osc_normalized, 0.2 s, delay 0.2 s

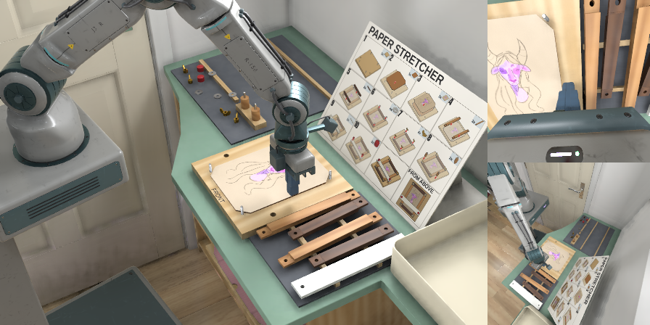R 440 -360 64, 0 0 -100, -15 -99 0, 0. Base. Camera -226 -1227 1065, 41 65 -64, 81 -58 -7

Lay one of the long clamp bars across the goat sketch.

[-0.111, -0.067, 0.000, 0.000, 0.000, 0.000, 0.38, 0.000, 0.000, 0.000]
